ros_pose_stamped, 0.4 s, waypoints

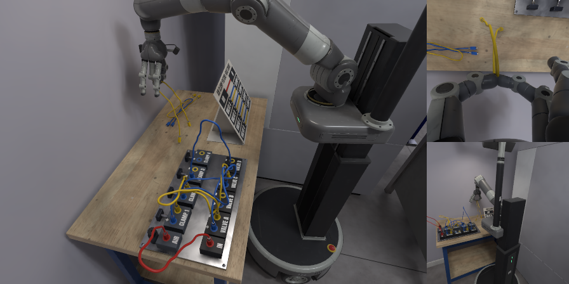R 724 -103 307, 2 7 -100, 19 98 7, 0, tips 0 -12 159, 30 93 177, 0 7 161, -30 93 177. Base. Camera 430 793 747, 6 -76 -65, -100 -6 -2
pose: {position: {x: 0.7236, y: -0.1031, z: 0.3067}, orientation: {x: 0.094, y: 0.995, z: 0.035, w: 0.006}}
gripper: {position: 0.0000}
thumb: {thumb_x: 0.0000, thumb_y: -0.0115, thumb_z: 0.1587}
index: {index_x: 0.0303, index_y: 0.0935, index_z: 0.1768}
middle: {middle_x: 0.0000, middle_y: 0.0068, middle_z: 0.1607}
ring: {ring_x: -0.0303, ring_y: 0.0934, ring_z: 0.1769}
base: {forward: 0.0000, left: 0.0000, turn_left: 0.000}

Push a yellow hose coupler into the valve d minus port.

pose: {position: {x: 0.7388, y: -0.0212, z: 0.2775}, orientation: {x: 0.091, y: 0.995, z: 0.036, w: 0.012}}
thumb: {thumb_x: 0.0000, thumb_y: -0.0024, thumb_z: 0.1526}
index: {index_x: 0.0303, index_y: 0.0943, index_z: 0.1761}
middle: {middle_x: 0.0000, middle_y: -0.0075, middle_z: 0.1515}
ring: {ring_x: -0.0303, ring_y: 0.0944, ring_z: 0.1758}
base: {forward: 0.0000, left: 0.0001, turn_left: 0.000}
